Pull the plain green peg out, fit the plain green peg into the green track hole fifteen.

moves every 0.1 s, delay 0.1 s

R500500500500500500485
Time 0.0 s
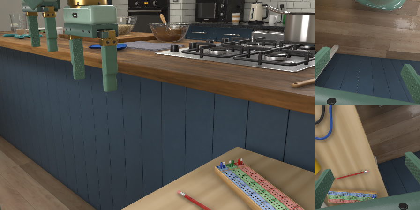C517 R471532388500600500440500580110e457442326 L433523441500600500440500580110e363463461

R506497503501500499500
R515492508502500497472
R526487514503501496500
R536483520504501494485
R541481522504501493500
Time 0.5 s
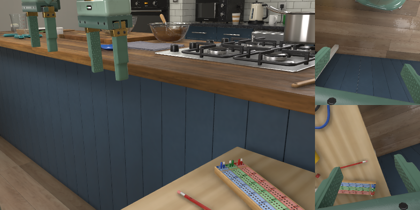C517 R480528393504600504440500580067e459441328 L433523441500600500440500580110e364463461

R542481522505501493485
R542482523505501493500
R542482523505501493485
R542483522505500493500
R543483522505500492485
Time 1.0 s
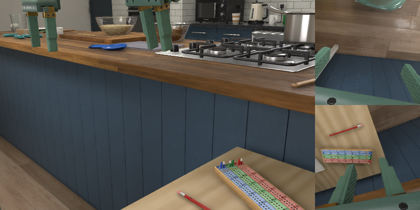C517 R503518406517598512442500581036e465440336 L433523441500600501440500580110e364463461

R543484523505501492500
R543485523505501493500
R543485523505501493500
R543486523505501492500
R540488521505501493500
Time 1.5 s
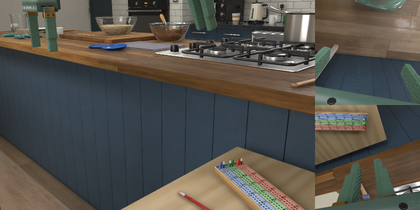C517 R527510419530593521443500582021e470440349 L433523441500600501440500580110e364463461

R536489519504501494500
R528491515503501494500
R519494510502500496500
R510497505501500498500
hold
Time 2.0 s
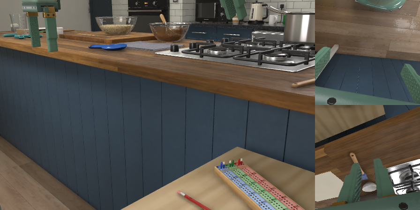C517 R543506428538589526443500582021e473437363 L433523441500600500440500580110e364463461

R500500500
hold
hold
R499501500 L499500500
R499504500e500505499 L499504500e500504500
R500508500e499511499 L500508500e500509500
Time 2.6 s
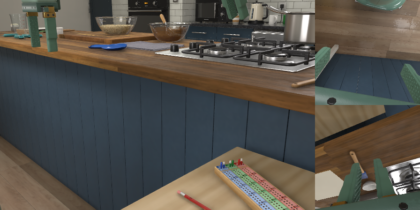C517 R543506428538588526443500583021e473437364 L433523441500600500440500580110e363463461

R500512500e498516500 L500512500e500513500
R500515500e498519500 L500515500e500516500
R500519500e498522500 L499519500e500519500
R500522500e498524501 L499522500e500521500
R500525500e498524502 L500526500e501521501
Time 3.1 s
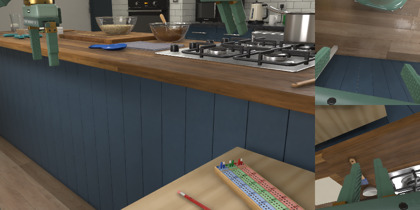C517 R543515428538589526443500582021e473446364 L433532441500600500440500580110e364471461

R500525500e498524501 L500525500e501521501
R500523500e498524500 L500522500e500521500
R499520500e499523499 L500520500e500521500
R499520500e499523499 L500519500e500521500
R500520499e499523499 L499520500e500521500
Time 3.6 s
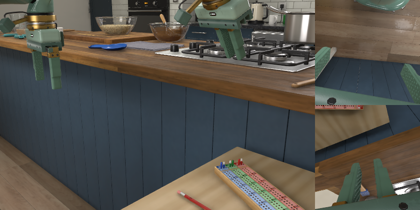C517 R543528428538589526443500582021e472459365 L433545441500600500440500580110e364483462

R500521500e499523500 L499521500e500521500
R500520501e500522499 L500520500e500521500
R500520501e500523499 L500520500e500521500
R500521500e500523499 L500521499e500521500
R499520500e500523498 L499521500e500521500
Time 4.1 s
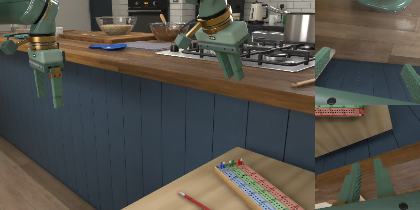C517 R543542428538589526443500582021e472474365 L433558441500600500440500580110e364497462

R500520499e500523498 L499521500e500521501
R500520499e500523499 L500520500e500521501
R499521500e500523499 L500520500e501521500
R499520500e500523499 L500519500e500521500
R500520500e500523499 L500520500e500521501
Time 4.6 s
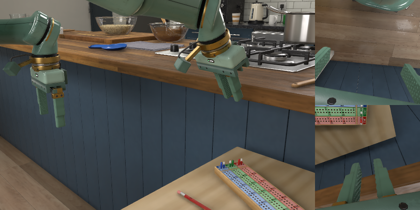C517 R543552428538589526443500582021e472484364 L433568441500600500440500580110e364507462

R500521500e500523499 L499521500e501521501
R500519500e501522498 L499519500e500521500
R500518500e501522498 L500518500e500521500
R500520500e500523499 L500520500e501521501
R500520500e500523498 L500520500e501521501
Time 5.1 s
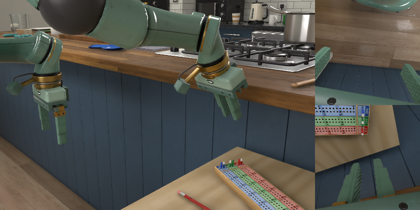C517 R543564428538589526444500583021e472499364 L433581441500600500440500580110e364521463

R499519500e500523498 L500519500e500521500
R499519500e500523498 L499519500e500521500
R500520500e501523499 L499520499e500521501
R500520500e501523498 L500520500e501521501
R500518500e501523497 L500518500e501521501
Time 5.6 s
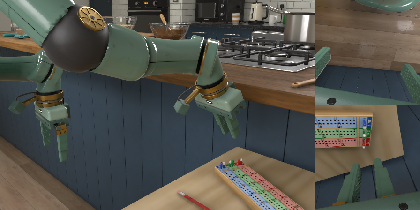C517 R543574428538589526444500583021e472510363 L433591441500600500440500580110e364530463

R500515500e501523497 L500515500e500521500
R500511500e501521497 L500512500e500519499
R500507500e500514498 L500508500e500512499
Re499507500 Le500505500
hold
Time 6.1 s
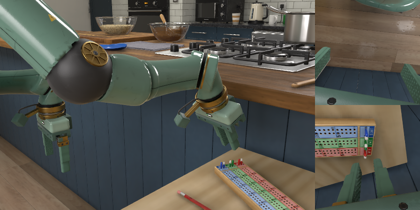C517 R544581428538588526444500583021e473521362 L433597441500600500440500580110e364541463

hold
hold
L500501500
hold
R502504501
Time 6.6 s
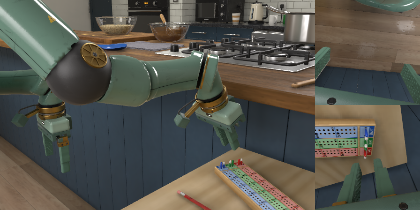C517 R544581428538589526444500583021e472521362 L433598441500600500440500580110e364541463

R505510504
R508514505
R509515505
R506515504
R502513502
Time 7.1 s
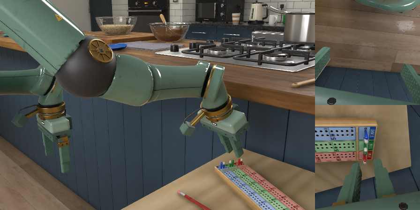C517 R547588430538589526443500582021e474520370 L433598441500600501440500580110e364541463

R500510500
R500507500
R500504500
hold
R499501499
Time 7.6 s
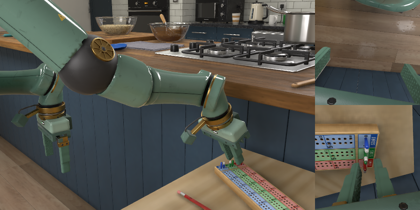C517 R547592430538589526443500582021e473520372 L433598441500600500440500580110e364541463

hold
hold
R500499500500500500492
hold
R500499500500501500487
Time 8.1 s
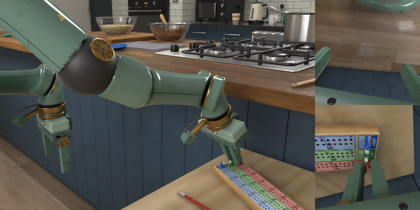C517 R547592430538589526443500582013e473520372 L433598441500600500440500580110e364541463

hold
hold
hold
R500498499501510499500
R501498499501521499500
R501498499500525500500
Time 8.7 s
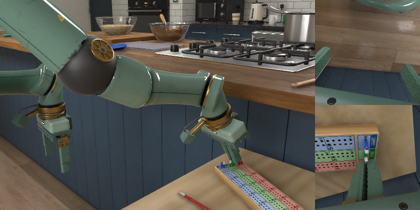C517 R547592430542588522454500589004e472521373 L433598441500600500440500580110e364541463

R500498499500525500500
R500498498500525500500
R500499498500521500500
R499499500500501500500
R499498502500480500500
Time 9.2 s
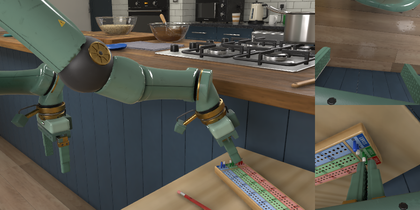C517 R548592429547588504493500600004e470521381 L433598441500600500440500580110e364541463

R499499501500471500500
R499500502500470500500
R499499502500469500500
R499498502500473499500
R500498500500495499500
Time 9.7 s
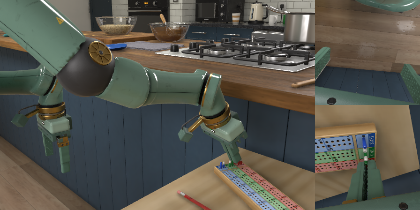C517 R547592430538588527443500582004e473521371 L433598441500600500440500580110e364541463

R501498498500518500500
R500499499500528500500
R500499498500531500500e496501516
R500498498500531500500
R500498498500526500500
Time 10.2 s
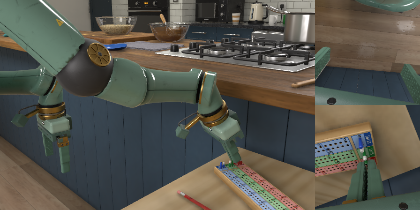C517 R548591429545588513471500596004e471522376 L433598441500600500440500580110e364541463

R499499500500507500500
R500499501500486499500
R500499501500476500500
R499499501500475500500
R498498502500475500500
